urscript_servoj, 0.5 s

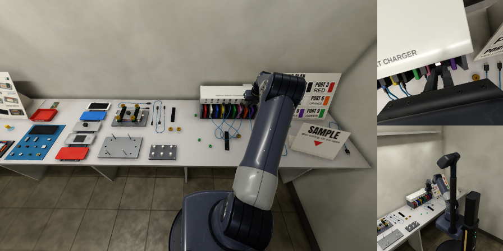R joints 21 63 49 5 56 -23, 680 -224 899, 22 -1 -98, -1 -100 1, 15. Torso joints 523. Base. Head 0 52. Camera 17 153 1541, 61 0 -79, 0 -100 0
servoj([0.3710, 1.1005, 0.8493, 0.0843, 0.9846, -0.3967])
rq_move(221)
set_torso([0.523])
set_base([0.000, 0.000, 0.0000])
set_head([-0.0001, 0.9086])

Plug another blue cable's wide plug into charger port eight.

servoj([0.3626, 1.1394, 0.7688, 0.0802, 1.0241, -0.3834])
rq_move(255)
set_base([0.000, 0.000, -0.0002])
set_head([-0.0029, 0.9059])
